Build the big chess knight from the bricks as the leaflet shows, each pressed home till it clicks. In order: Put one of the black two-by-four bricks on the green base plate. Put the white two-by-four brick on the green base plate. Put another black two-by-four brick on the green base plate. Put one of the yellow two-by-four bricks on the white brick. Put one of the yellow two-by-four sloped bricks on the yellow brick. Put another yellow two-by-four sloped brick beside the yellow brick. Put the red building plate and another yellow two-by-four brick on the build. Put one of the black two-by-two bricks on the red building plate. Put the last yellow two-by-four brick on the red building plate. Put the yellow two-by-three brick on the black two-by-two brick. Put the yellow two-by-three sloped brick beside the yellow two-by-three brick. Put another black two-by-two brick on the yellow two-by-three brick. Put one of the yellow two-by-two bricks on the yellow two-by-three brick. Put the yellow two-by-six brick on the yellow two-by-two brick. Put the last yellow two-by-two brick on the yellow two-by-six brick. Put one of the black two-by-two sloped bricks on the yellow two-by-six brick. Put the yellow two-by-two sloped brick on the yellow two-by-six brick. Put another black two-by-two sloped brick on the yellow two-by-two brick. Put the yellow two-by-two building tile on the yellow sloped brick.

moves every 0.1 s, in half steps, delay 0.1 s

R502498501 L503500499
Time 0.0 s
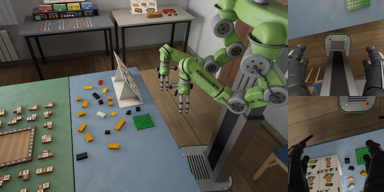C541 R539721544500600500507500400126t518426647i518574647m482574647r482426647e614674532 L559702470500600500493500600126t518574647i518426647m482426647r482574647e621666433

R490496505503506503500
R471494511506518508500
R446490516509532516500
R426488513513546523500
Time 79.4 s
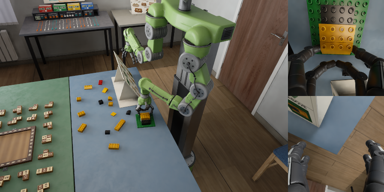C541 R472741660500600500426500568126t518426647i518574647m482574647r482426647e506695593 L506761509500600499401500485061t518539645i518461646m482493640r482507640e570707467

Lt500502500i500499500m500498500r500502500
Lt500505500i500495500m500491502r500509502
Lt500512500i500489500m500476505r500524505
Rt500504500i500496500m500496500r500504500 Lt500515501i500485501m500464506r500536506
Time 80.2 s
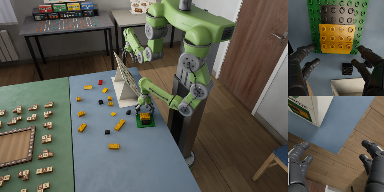C541 R473741660500600500426500568107t518438647i518561647m482561647r482439647e506695593 L506761509500600500401500485093t518555646i518446646m482452646r482548646e570707467

Rt500505500i500496500m500496500r500504500 Lt500496500
Rt500505500i500496500m500496500r500504500
Rt500497500i500497500m500497500r500503500 Lm500499500r500501500
Rt500505501i500483500m500483500r500517500
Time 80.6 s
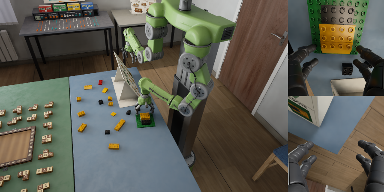C541 R473741660500600500426500568096t518444647i518555647m482555647r482445647e506695593 L506761509500600500401500485087t518551646i518448646m482450646r482550646e570707467

Rt500500499i500499500m500499500r500501500
Rt500506500i500495500m500495500r500505500
Rt500501499i500507499m500507499r500493499
R501488498 L503492499
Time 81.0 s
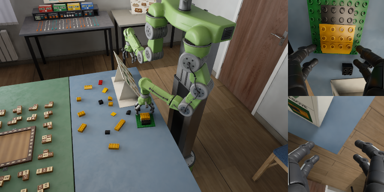C541 R473741660500600500426500568087t518447647i518549647m482549647r482451647e506695593 L506761509500600500401500485087t518551646i518448646m482449646r482550646e570707467

R496464499500496500500 L503472499
R481440500500486500500 L495454490500498500500
R453418501500466500500 L480446472500490500500
R424416500500444500500 L462450449500480500500
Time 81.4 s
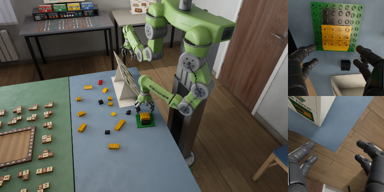C541 R468730661500600500419500559091t518446647i518553646m482553646r482447646e503689595 L504753506500600500402500483086t518551646i518449646m482449646r482551646e569705467

R402432497500426500500 L444462422500470500500
R391458491500414500500 L436474402501462498500
R384478487500406500500 L435482392500456500500
R387494479500404500500 L441484387498454499500
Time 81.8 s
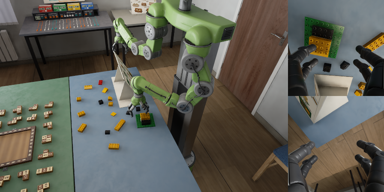C541 R446720659501600500400501504091t518446647i518553646m482553646r482447646e491679600 L492746488500600501409501458086t518551646i518449646m482449646r482551646e564703470

R395504473499404502500 L448486384497454501500
R403512468499404502500 L458486380497452501500
R408518461501404503500 L469488378497450501500
R414522454501404504500 L478490377497448501500
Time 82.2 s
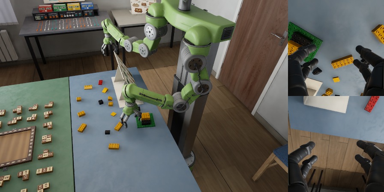C541 R425723653501600500421501439091t518446647i518553646m482553646r482447646e479674601 L482744464500600501428501430086t518551646i518449646m482449646r482551646e556702470

R420528448499404504500 L489490374498446499500
R426532444499404502500e461488478 L502492374498446499500
R431534437501402503500e465492473 L517492375498446499500
R437536430501402503500e468496468 L529494377497448501500
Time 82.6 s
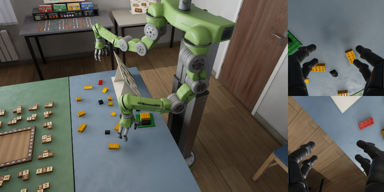C541 R408729642501600500479500402091t518446647i518553646m482553646r482447646e470671597 L481742439500600501460501409086t518551646i518449646m482449646r482551646e550701465

R444540422499404502500 L541494379497448501500
R450544418499404502500 L552494382498450499500
R456546411499404504500 L561494388498450499500
R460548404499404504500 L568498392498452499500
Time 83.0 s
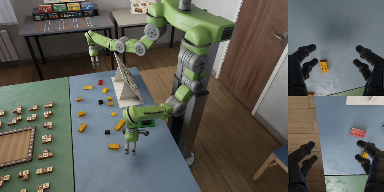C541 R397738625501600500547499411091t518446647i518553646m482553646r482447646e465671590 L491741414499600501495501400086t518551646i518449646m482449646r482551646e550700459

R467550398499406502500 L575498396498454499500
R472550396499408502500 L581500403498456499500
R479550392499408502500 L582502412499460497500
R485548394499414502500 L575504426499466497500
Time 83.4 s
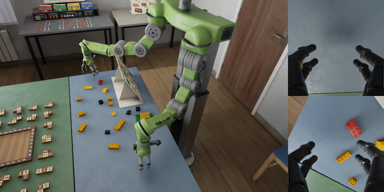C541 R390749604501600500592499460091t518446647i518553646m482553646r482447646e462675580 L506741394499600501526501403086t518551646i518449646m482449646r482551646e551700453

R492546398499422502500 L559504444498474499500
R496542412499434502500 L539504465498484499500
R499536434499450502500 L520502484
R499524458499468502500
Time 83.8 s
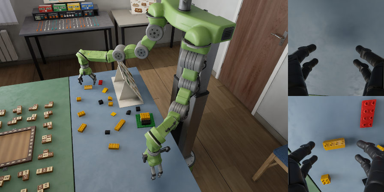C541 R388758585500600500600500508091t518446647i518553646m482553646r482447646e462678571 L515741386499600501538501407086t518551646i518449646m482449646r482551646e552700450

R500512481
R502502494
L502500501500498500500
L502500501
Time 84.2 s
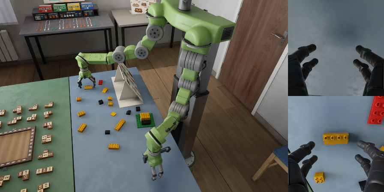C541 R388759583500600500599500514091t518446647i518553646m482553646r482447646e462679570 L515741386499600500538500408086t518551646i518449646m482449646r482551646e552700450

R502498501500500500500
hold
R502498501
hold
hold
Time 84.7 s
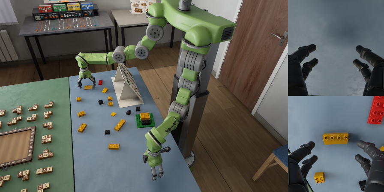C541 R388759583500600500599500514091t518446647i518553646m482553646r482447646e462679570 L515741386499600500539500408086t518551646i518449646m482449646r482551646e552700450

L504498501
hold
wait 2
R502516501t500508500i500495500m500495500r500505500
R502534501t500514500i500489500m500489500r500511500
